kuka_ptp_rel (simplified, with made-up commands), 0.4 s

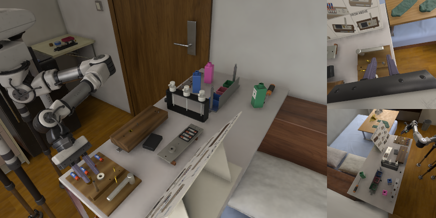R joints -36 98 88 127 121 80 -83, 715 -210 108, 62 -14 -78, -22 -98 0, 28. Torso joints 623. Base. Camera 1139 -515 679, -34 73 -59, 93 37 -7

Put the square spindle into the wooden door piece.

PTP_REL {A1 -0.83, A2 -2.12, A3 3.42, A4 0.93, A5 4.06, A6 -2.83, A7 1.25}
